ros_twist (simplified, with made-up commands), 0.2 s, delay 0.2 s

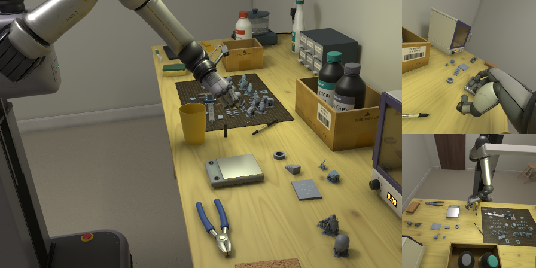R 595 -171 848, 48 -12 -87, 7 -98 17, 13, tips 14 21 91, 14 58 92, 5 37 62, -9 34 56. Camera 369 -1195 1307, 11 89 -45, 99 -15 -7

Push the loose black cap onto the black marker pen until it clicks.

twist: {linear: {x: 0.135, y: 0.086, z: -0.094}, angular: {x: 0.19, y: 0.22, z: 0.74}}
gripper: {position: 0.014}
thumb: {thumb_x: 0.000, thumb_y: 0.000, thumb_z: 0.000}
index: {index_x: 0.000, index_y: 0.000, index_z: 0.000}
middle: {middle_x: 0.000, middle_y: 0.000, middle_z: 0.000}
ring: {ring_x: 0.000, ring_y: 0.000, ring_z: 0.000}
